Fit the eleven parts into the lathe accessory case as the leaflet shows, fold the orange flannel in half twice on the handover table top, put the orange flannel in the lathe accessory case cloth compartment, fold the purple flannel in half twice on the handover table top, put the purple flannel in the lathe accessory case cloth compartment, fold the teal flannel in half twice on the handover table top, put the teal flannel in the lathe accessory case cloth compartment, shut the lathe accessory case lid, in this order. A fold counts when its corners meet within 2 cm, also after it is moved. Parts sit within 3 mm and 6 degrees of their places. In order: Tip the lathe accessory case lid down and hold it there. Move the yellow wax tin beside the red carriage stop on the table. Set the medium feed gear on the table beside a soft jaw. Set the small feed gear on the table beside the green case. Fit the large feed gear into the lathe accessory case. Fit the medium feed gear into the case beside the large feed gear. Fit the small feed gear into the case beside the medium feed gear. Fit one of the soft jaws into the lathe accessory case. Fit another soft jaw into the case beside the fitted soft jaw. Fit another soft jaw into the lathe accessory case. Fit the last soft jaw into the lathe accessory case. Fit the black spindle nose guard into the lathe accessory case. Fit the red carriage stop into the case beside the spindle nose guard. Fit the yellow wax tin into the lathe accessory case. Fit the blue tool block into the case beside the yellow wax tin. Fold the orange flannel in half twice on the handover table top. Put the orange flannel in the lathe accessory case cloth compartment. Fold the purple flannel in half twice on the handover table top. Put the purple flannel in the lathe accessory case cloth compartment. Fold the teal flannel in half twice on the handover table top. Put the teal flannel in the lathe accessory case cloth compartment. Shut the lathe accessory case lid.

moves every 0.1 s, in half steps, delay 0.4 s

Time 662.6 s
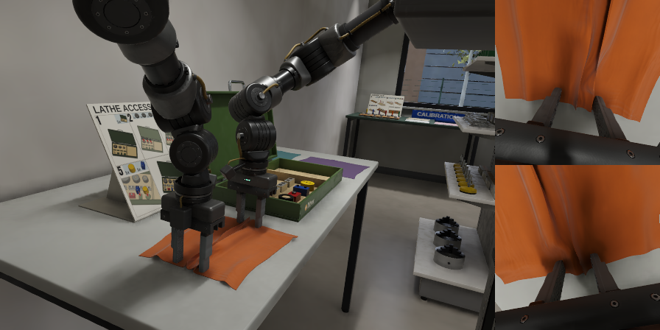C513 R511585461500600500414500551040e546484501 L483584407500600500588500452049e467474363

R500504500500500498506 L500504498500500500510
hold
R500504502500500500506 L500504498500500500510
hold
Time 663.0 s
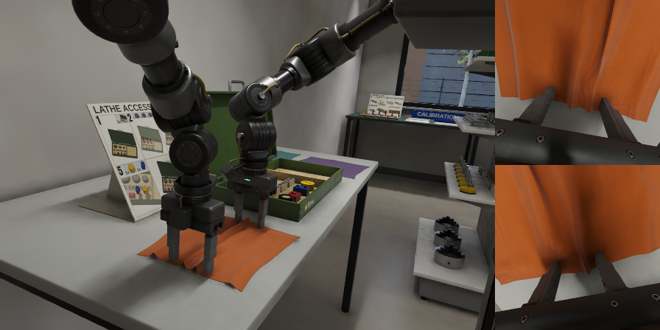C513 R511585461500600500414500551053e547484501 L483584407500600500588500452069e467474363

R502504502500500500507 L500504500500500500510
hold
R502504500500500500506 L500504500500500500511
hold
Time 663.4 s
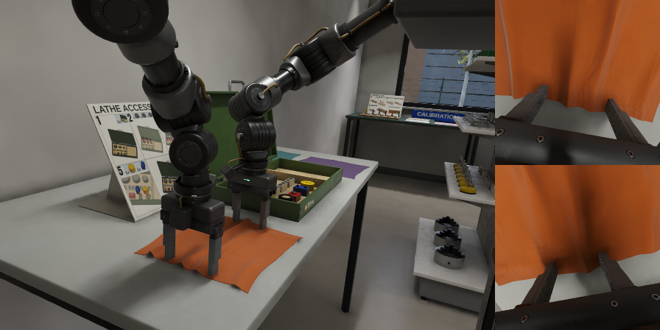C513 R511585461500600500414500551065e546484501 L483584407500600500588500452089e467474363

hold
hold
R500500500 L502498498
R500494500 L502492498
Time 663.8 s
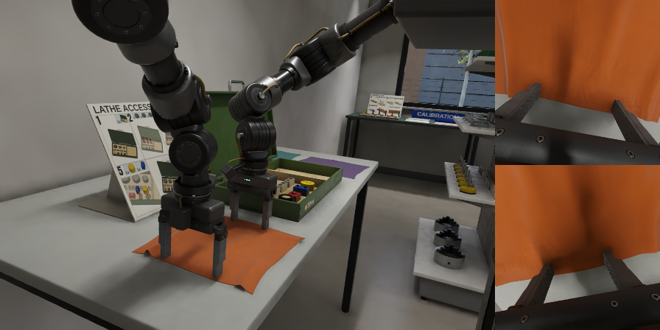C513 R511585461500600500414500551077e546484501 L483584407500600500588500452109e467474363

R500488500 L500488500
R502484500500500500491 L498486500500500500480
R502486500 L500486500
R500488500500500500482 L500488500500500500460
R498488500 L500488500
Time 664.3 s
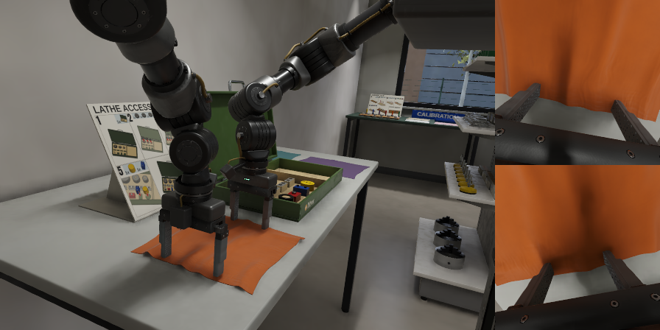C513 R511584461500600500414500551077e546484501 L483584407500600500588500452109e467474363

R500488500500500500491 L500488500500500500460
R500488500 L500488500500500500473
R500490500 L500490500
R500492500
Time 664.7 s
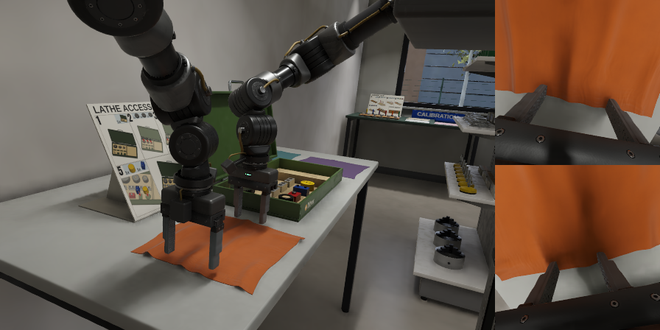C513 R511581461500600500414500551059e546483502 L483581407500600500588500452084e466472362

hold
R500500500
hold
hold
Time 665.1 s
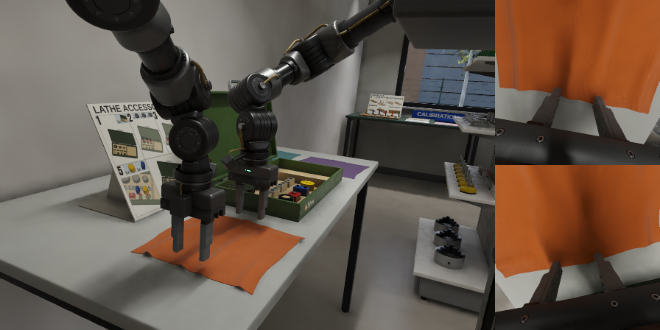C513 R511579461500600500414500551050e546482503 L483579407500600500588500452049e465471362

hold
R500506500500500500497 L502504500500500500497
R502512500500500500495 L502510498
R502514500 L500514498
R500514500 L500516498
R500514500 L500516500500500500496
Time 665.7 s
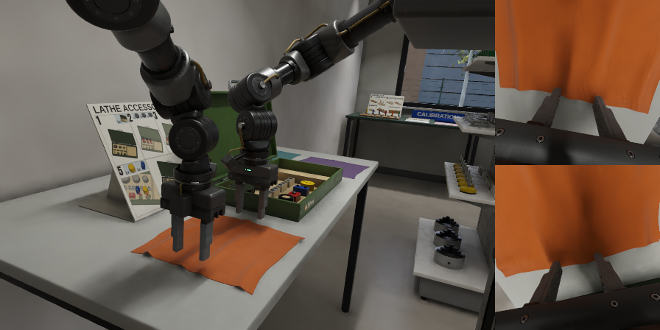C513 R511579461500600500414500551050e546482503 L483579407500600500588500452049e465471362

R502514500e497502493 L502514498
R502512500 L500512500
R500510500 L500510500
R500510500 L500510500
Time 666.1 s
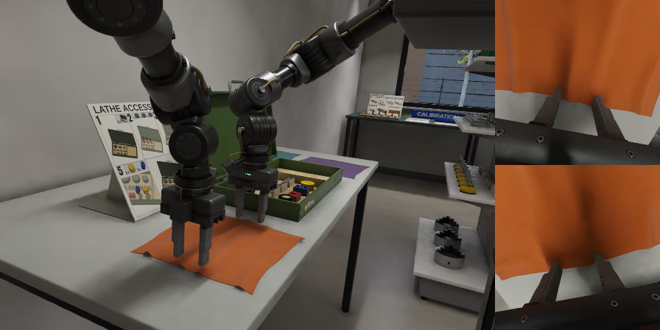C513 R511582461500600500414500551050e546483502 L483582407500600500588500452043e466472362

R500510500 L500508500
R500506500500500500497 L502506500
hold
hold
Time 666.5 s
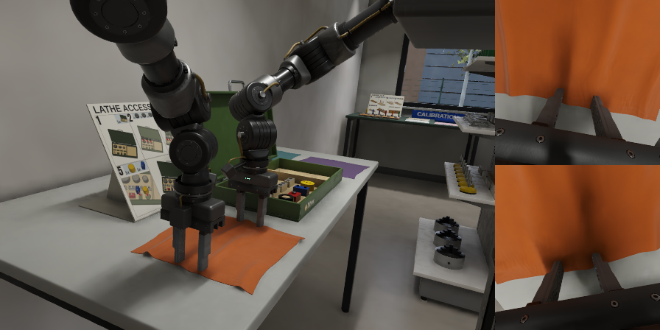C513 R511584461500600500414500551045e546483501 L483584406500600500588500452042e467474362

hold
hold
hold
R500504500500500500494 L500504500500500500493
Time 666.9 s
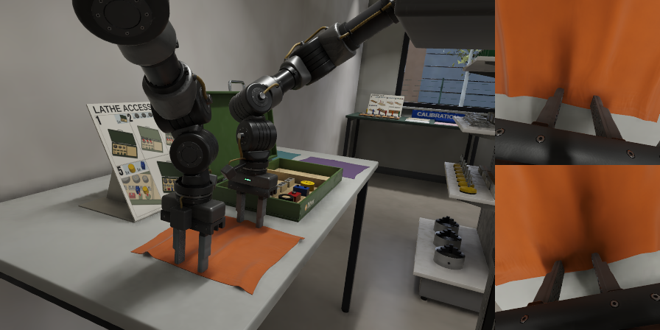C513 R511585461500600500414500551043e546484501 L483584406500600500588500452042e467475362

hold
hold
hold
R500504500500500500496 L500504500500500500497
hold
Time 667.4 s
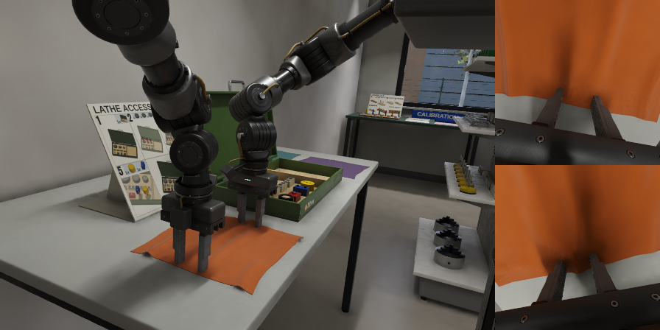C513 R511585461500600500414500551037e546484501 L483584406500600500588500452036e467475362

hold
hold
R500504500500500500495 L500504500500500500495
hold
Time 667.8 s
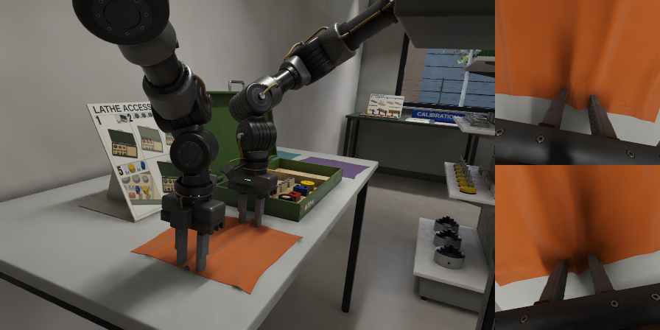C513 R511585461500600500414500551033e546484501 L483584406500600500588500452033e467475362

hold
hold
R500504502500502500496 L500504500500500500496
hold
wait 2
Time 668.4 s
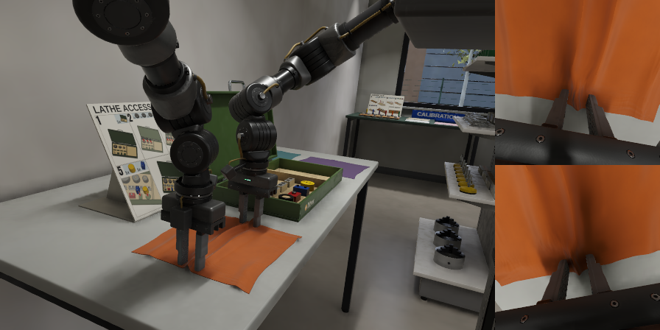C513 R511585461500600500414500551028e546484501 L483584406500600500588500452028e467475362

R500504500500500500496 L500504500500500500495
hold
hold
hold
R502504500500500500495 L500504500500500500496
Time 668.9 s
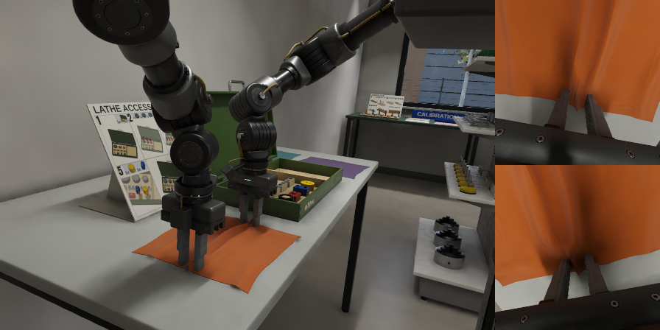C513 R511585461500600500414500551024e546484501 L483584406500600500587500452024e467475363

hold
hold
R500504502
R500504502500500500496 L500504500500500498495
hold
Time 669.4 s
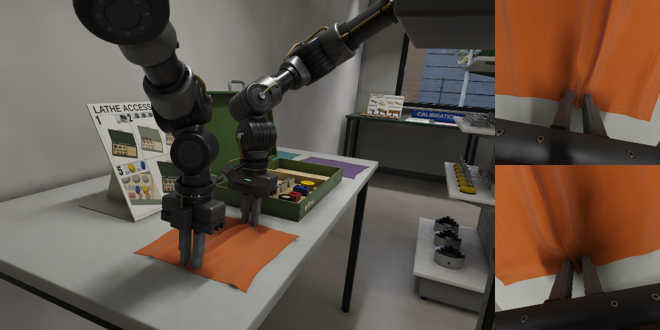C513 R511585461500600500414500551016e546484501 L483584406500600500587500452016e467475363

hold
hold
R500504500500500498497 L500504500500500500497
R500504500500500500505
R500504502500500500500
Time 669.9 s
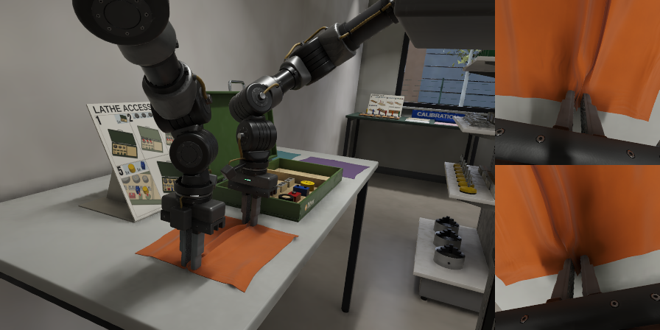C513 R511585461500600500414500551012e546484501 L483584406500600500587500452011e467475362

hold
hold
hold
R502504502500500500505 L500504500500500500497
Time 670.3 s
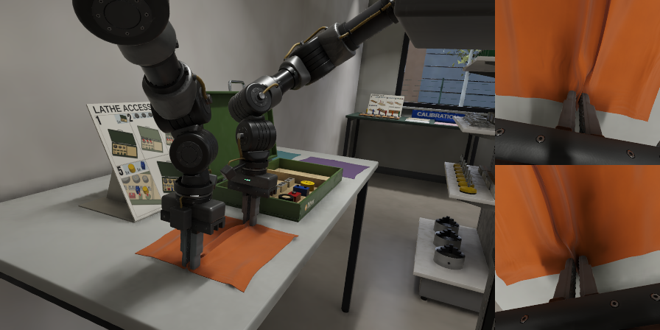C513 R511585461500600500414500551008e546484501 L483584406500600500587500452007e467475362

hold
hold
L500504500500500500504
R500504502500500500490 L500504500500500500495
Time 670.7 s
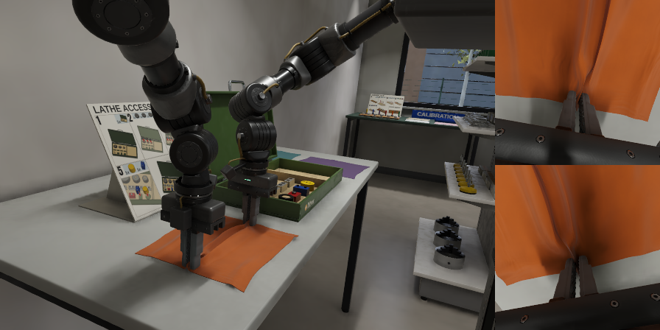C513 R511585461500600500414500551004e546484501 L483584406500600500587500452007e467475362

hold
hold
hold
hold
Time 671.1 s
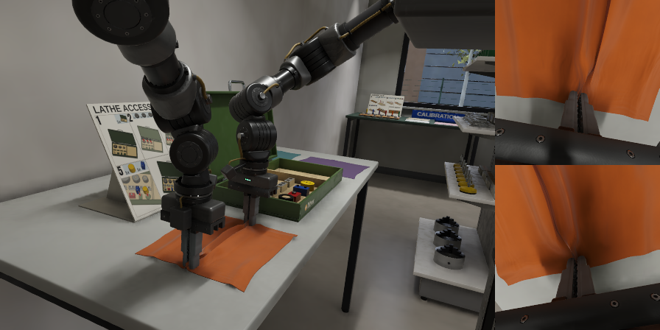C513 R511585461500600500414500551003e546484501 L483584407500600500587500452003e467475362

hold
R500492502 L500492500500498500500
R497478504500498500500 L498478502
R495468503 L493468505
R497466504 L489466506500502500500
R499466506500504502500 L481466515502508500500e489468508
R498464510500510502500 L472464524504512501500
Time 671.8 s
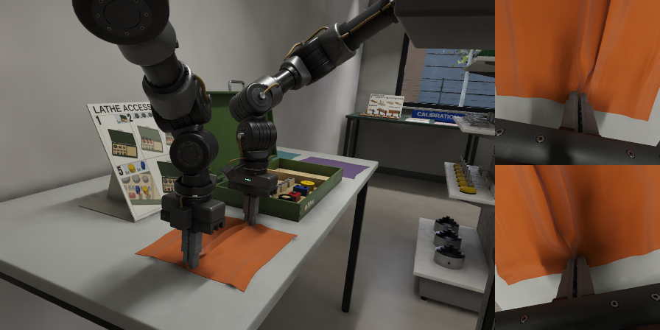C513 R511584461500600500414500551003e546484501 L483584407500600500588500452002e467475362

R498464514499514504500 L464462533504516501500
R498464514499516504500 L460464536504518503500
R498464512499518504500 L461464540504520503500
R496464512499520504500 L461462540506522501500
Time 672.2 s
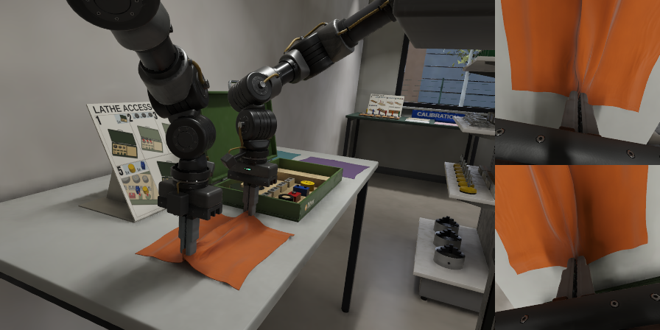C513 R511577462499600500414499551003e546480504 L481578408500600501587501450002e465470362

R496464510501520504500 L463462539506522501500
R496462510501522504500e501478518 L460462538506522501500
R494464509501522504500e493468517 L463464541504522501500
R494464509499522504500e490462515 L463464541504520501500
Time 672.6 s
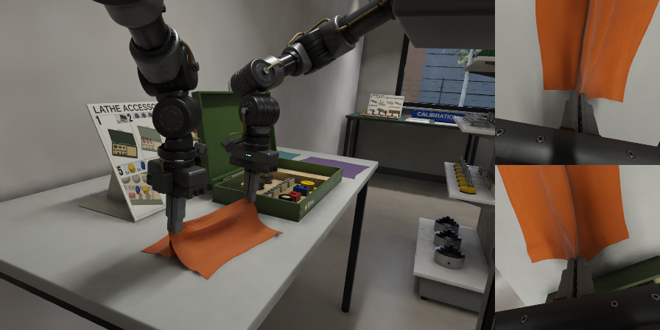C513 R510570465496600500420497560003e548477509 L473570415499600504580503440002e463463365

R494462509499520504500e492464513 L463462543506520501500
R495464507501520504500e490464511 L463464543506522501500
R495464507501520504500e485458508 L465464543504522501500
R491464505501522504500e481454505 L469464542504522501500
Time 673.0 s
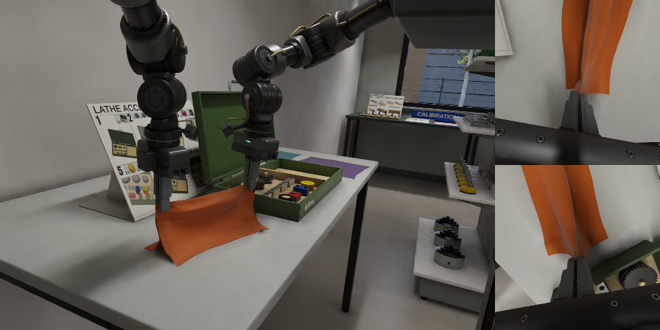C513 R509562467493600501430494571003e548472512 L465562423500600507570506429002e462457369

R493468505501520504500e485460504 L470468538504518501500
R493476503501516504500e488472500 L475474532504516501500
R496488499502512502500e490486496 L482488522504512501500
R501502494502506502500 L493502509504508501500
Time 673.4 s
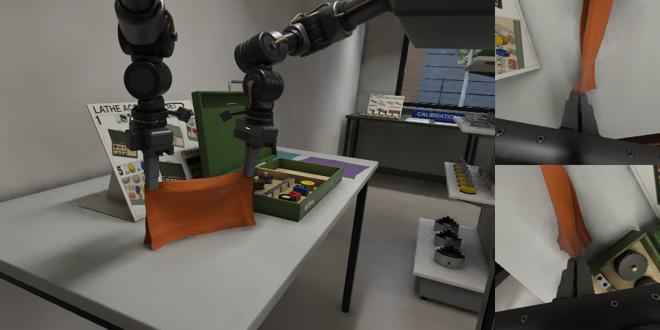C513 R508555469490599503442492581003e545464515 L458555432501599511558508419002e463451374

R504512490504502503500 L501514496504504501500
R506518487 L504518488
R509520483 L509520483504500501500
R511518480502500502500 L511518480
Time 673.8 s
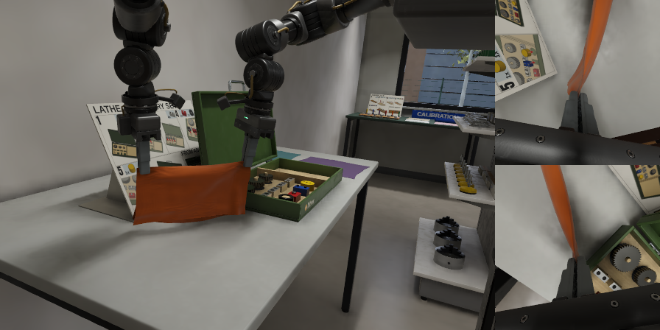C513 R507550469488599505452490587003e543458515 L453549439502599513548511413002e464447379

R514516478504500503500 L514516476504500501500
R514514474504500503500 L514514476504500501500
R514514474504500503500 L514514474504500501500
R512514474503500505500e483504477 L514514474504500501500e488502472
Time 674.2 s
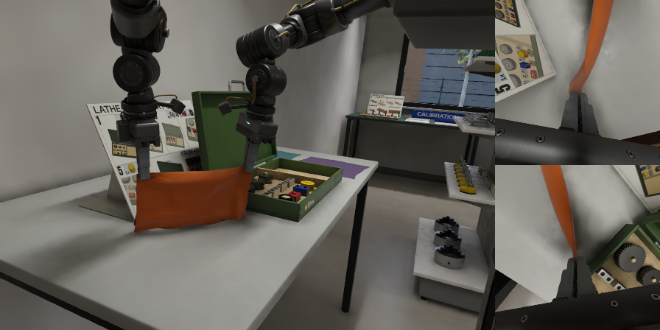C513 R508553467487599506453488587003e542461513 L453553437502599515547513413002e464449376

R514516474e478494474 L514516474504500501500
R514516474502500502500e480500475 L514516474504502501500
R514520474504500503500e486516473 L515520472504502501500
R514524474503500505500e492526472 L515524472506500501500
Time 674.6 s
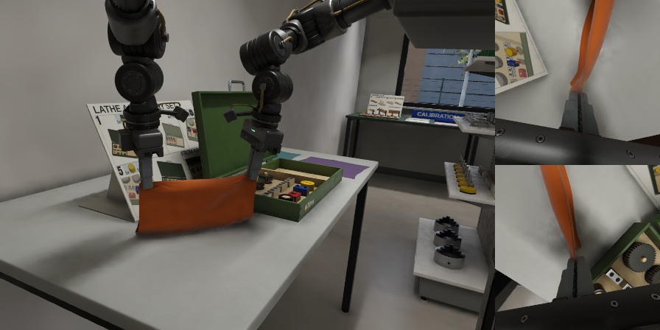C513 R511556462485598509453485587003e540465509 L456556432501598518547515413002e461451370

R514528474503500505500 L514528474506500501500
R515530472503500505500 L514530474506500501500
R515530472505500505500 L514530474506500501500
R517530472505500505500 L517530472506500499500
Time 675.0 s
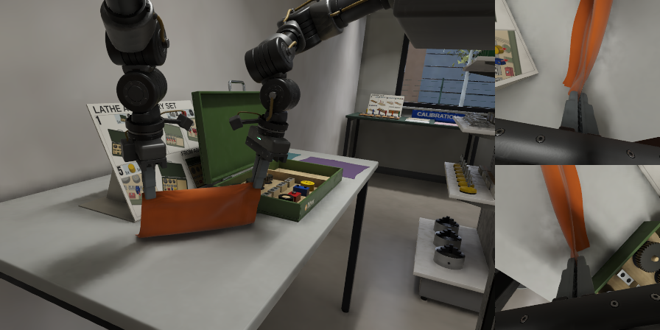C513 R513560457483598511453482587003e537466504 L459560427501598521546518413002e459453364

R514528474505500505500 L513530472506502501500
R514528474503500505500 L515530472506502501500
R514528474503500505500 L514528474508500501500
R516530474503500505500 L514530474508500501500
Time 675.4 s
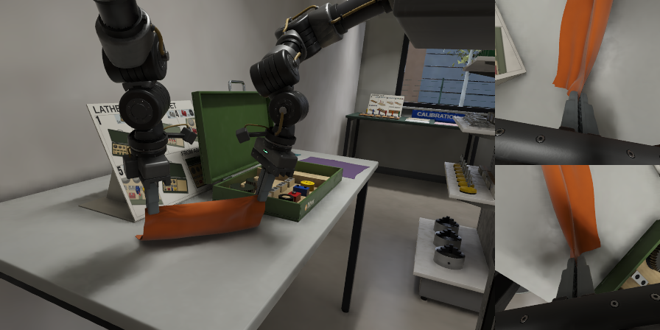C513 R516566451479597513454478586003e536472497 L462566422500597525546522414002e459457357

R514530474505498505500 L514530474506500501500
R515530472505498505500 L514530474506502501500
R514528474503500505500 L514526474506500501500
R514524476501500504500 L514526476506500501500
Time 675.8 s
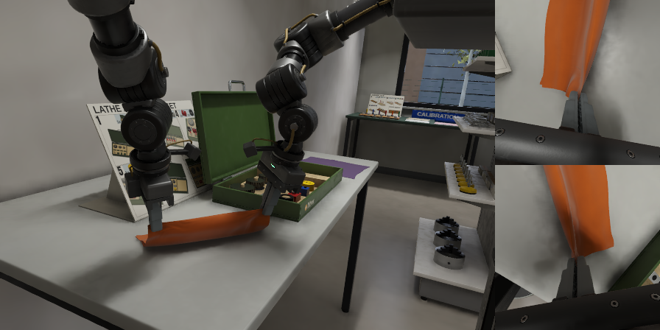C513 R519572446476596516454475585003e535478491 L465572416500596529546526415002e459462351

R511520483502500502500 L509520481e508524473
R508514487 L508514487e508522477
R506510491 L506510491
R503508492 L505508493
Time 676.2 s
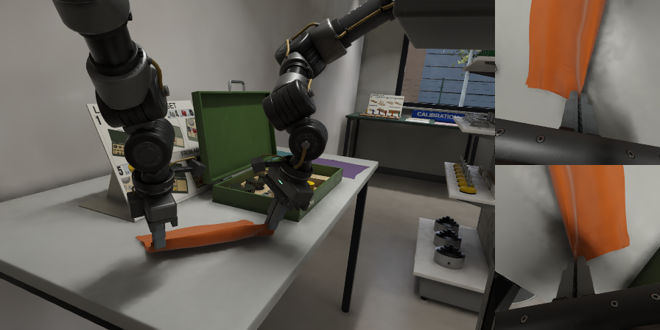C513 R522578440473595519455471584003e536485483 L468578411500594533545529416002e460467344

R503504496
hold
hold
hold
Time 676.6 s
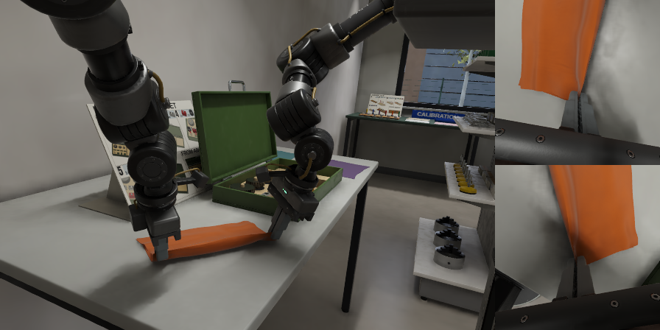C513 R524581437472594519455470584003e537488480 L469581408499594534545531416002e461472340

R500498498500500500513 L500498498500500500513
R503498496500500500528 L503498496500500500528
R503496494 L503496492
R505496493 L503496492
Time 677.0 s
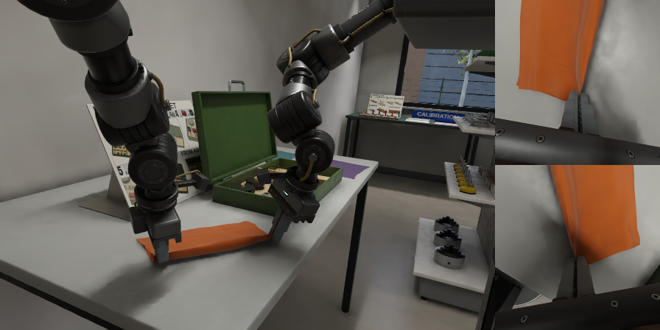C513 R524582437472594519455470584003e537488479 L470582407499594534545531416002e462472339

R506496489498500500500 L506496489498500500500
R508498485496500497500 L508498485494500497500
R509498481494500497500 L509498483492500497500
R509500481492500497500 L509498481494500497500
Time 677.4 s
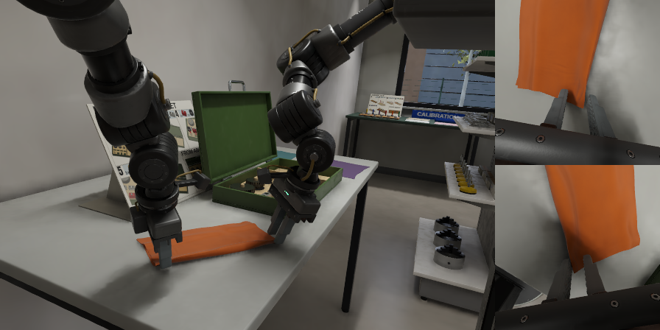C513 R525581436472594519455470584027e537489479 L470581406499594534545531416030e461472339

R509500481492500497500 L511500481494500497500
R511498481494500497500 L511500480493500495500
R511494481492500497500 L511496483493500495500
R508490485491500494504 L508490485491500494504
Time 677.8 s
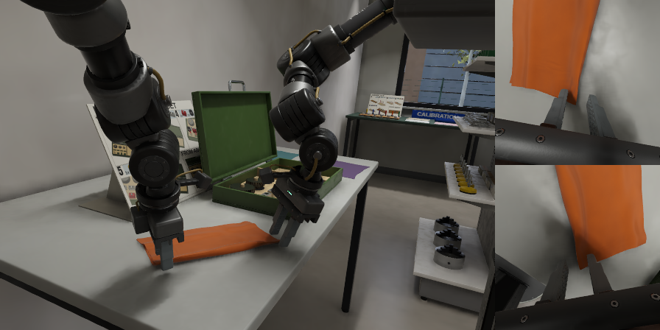C513 R526581433473595517454472585031e537489478 L471581404501595531546528415030e461471338

R503482494489498494500 L506482489489500494500
R500474500487498494508 L503472496487498494508
R499466504485498492500 L502466500485498492500
R497462506483496489505 L502462500481496491504
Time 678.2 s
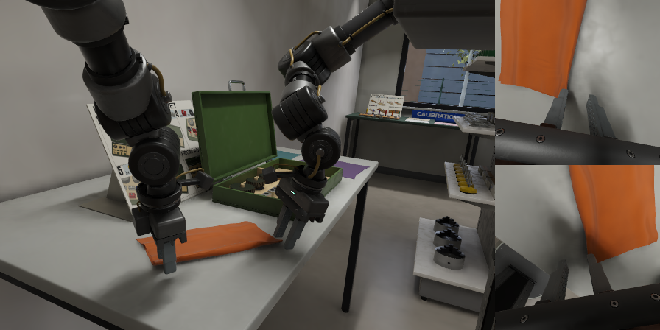C513 R528580429476596512454477586031e538490478 L473580400503596527546523414030e461470337

R495462507481496491500 L500460500481496491500
R497464506483496491500 L500464502483498491500
R499476504489498494500 L500476500489498492500
hold
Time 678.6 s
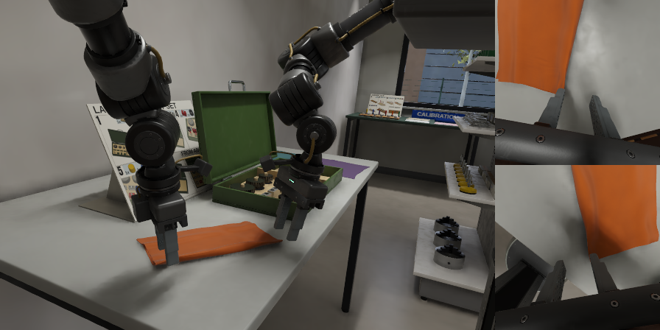C513 R528574429481598502452489587043e538486485 L474574398509598517548511413043e459465340

R500500500
hold
R497500504500498500500 L502500500500498500500
R485500518500486500500 L508500499500488500500e499498494
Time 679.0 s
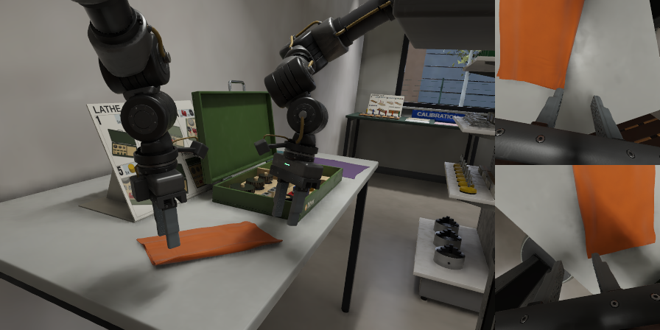C513 R528568430486599492449500586044e539481494 L474568398514599508551500414043e458460346

R470500534500474500500 L517500497500474500500e500504488
R459500540500466500500 L521500495500466500500
R458500538500466500500 L525500498500464500500
R458500534500466500500e495468519 L524500502500466500500
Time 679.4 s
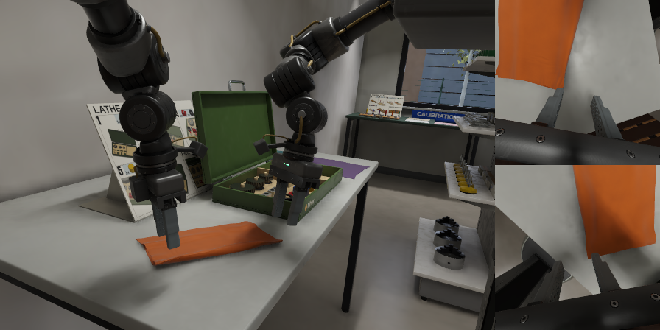C513 R527568430487599492448500586044e540481495 L474568398514599508552500414043e458460346

R458500534500464500500 L524500502500466500500
R458500532500464500500 L523500506500466500500
R457500528500466500500 L523500508500466500500
R458498524500466500500 L524500512500466500500
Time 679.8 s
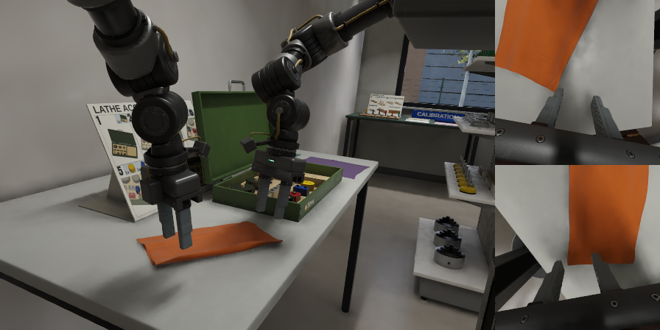C513 R519569438489599489430500571044e540476501 L479568398511599511570500429043e458462343

R458498522500466500500 L524500514500464500500
R458500520500466500500 L524500516500464500500
R459500518500466502500 L523500518500466500500e505512517
R459500516500464502500 L523500520500466500500
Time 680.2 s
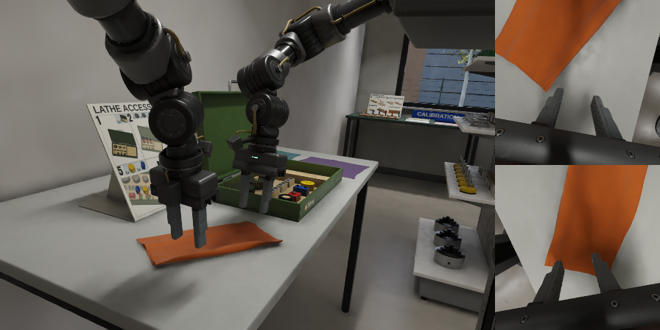C513 R512569443492599487416500554044e539471503 L483568399509599513584500445043e459465342

R462500512500466500500 L521500522500466500500
R464504509500466500500 L521504524500466500500
R465504503502468500500 L519506523500468500500
R470506499502468500500 L517508523500468500500
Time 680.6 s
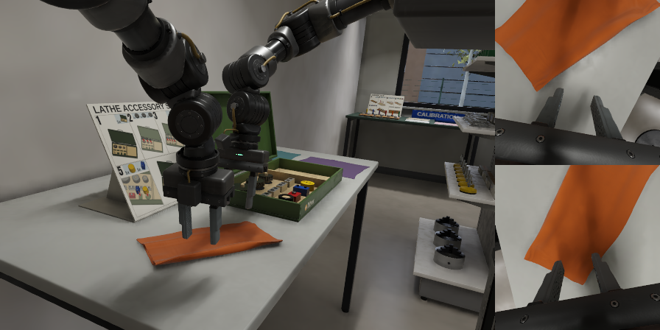C513 R503568448495599485405500532044e536467501 L488568402505599515595500468043e460468344

R470506495502468500500 L517508523500468500500
R472508496500470500500 L516508525498470500500
R473508494500470500500e478492458 L512506526498470502500
R476508496502470500500 L510506526498470500500
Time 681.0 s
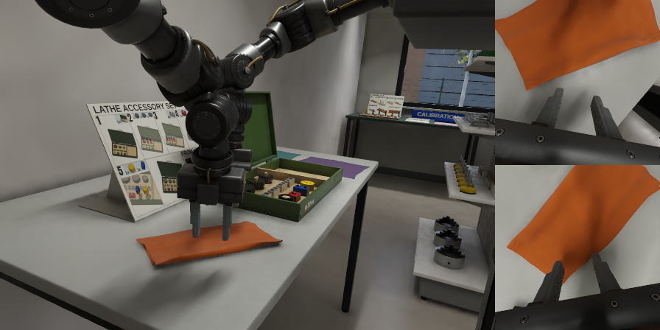C513 R494569449499599485400500506044e531464496 L492569407501599516600500494043e462472348

R477508494502468502500 L510508528500468500500
R479508493502468500500 L508508528500468500500e515512533
R479508491500468500500 L507508530500468500500
R483508491500470500500 L504508529498470500500
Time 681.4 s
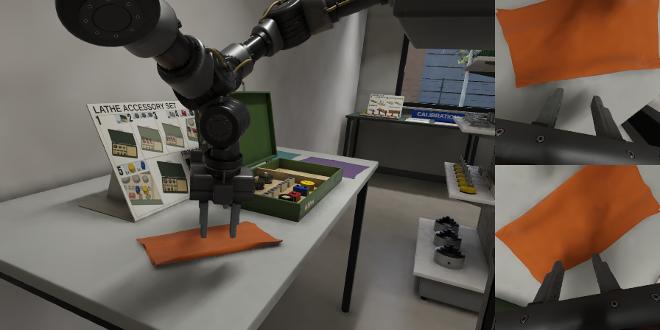C513 R489571448503599485401500483044e527463488 L495571412497599514599500516043e465476354

R487508492502472502500e493512467 L504508527498472500500
R491504494502482502500 L501504518500482500500
R496500497500492500500
hold
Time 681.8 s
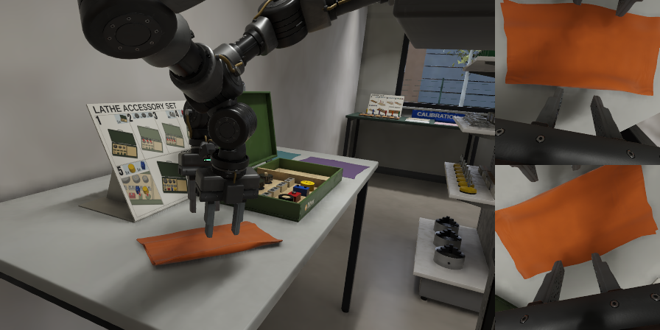C513 R485572447506599486407500464044e523463479 L496572417495599514593500536043e469479360

hold
R503510496 L500510502500500500500
R504520490 L497518504500498500503
R506526487e507528483 L497524504
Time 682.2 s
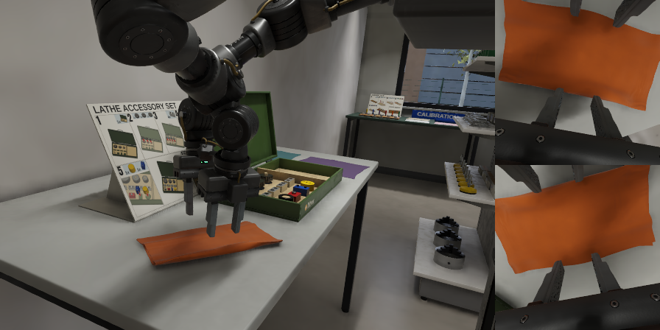C513 R483573446507599488413500451044e522465474 L497573421494599512588500548043e471481364

R504522488502498500503e509528483 L497522504
R506522489 L498522502
R504520490 L498520502500498500500
R503520494 L500520502
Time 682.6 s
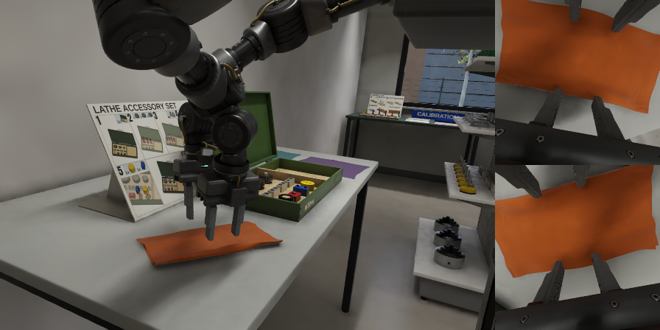C513 R483576444507599487413500451044e522466472 L496576422493599512587500549046e472482364

R501516496 L500516502
R500514498 L500514500
R500512500 L500512500
R500512500 L500512498
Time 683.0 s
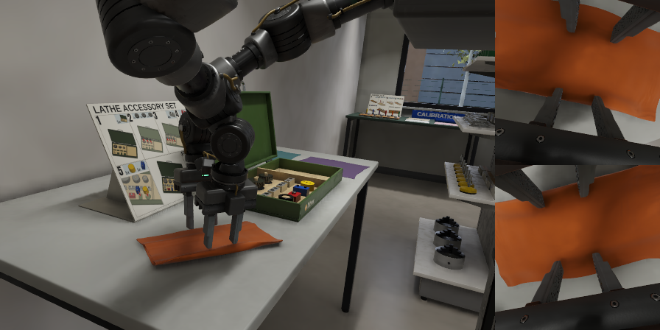C513 R484580442507599488413500451047e524471469 L496580422493599512587500549046e473484364

R500510500e507516491 L500510500
R500508498 L500508500
R502504500
hold
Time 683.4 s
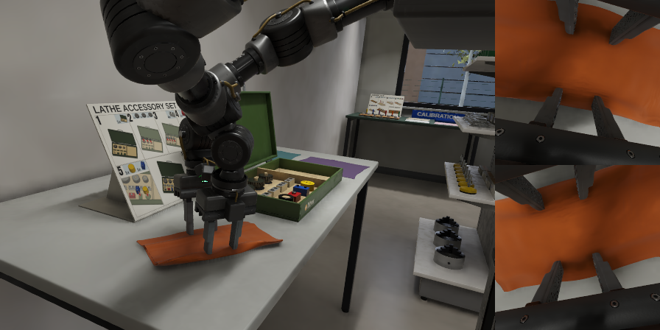C513 R484583442507599488413500451047e524474466 L496583422493599512587500549046e475486365

hold
R500504500500500500493 L500502500500500500493
hold
hold
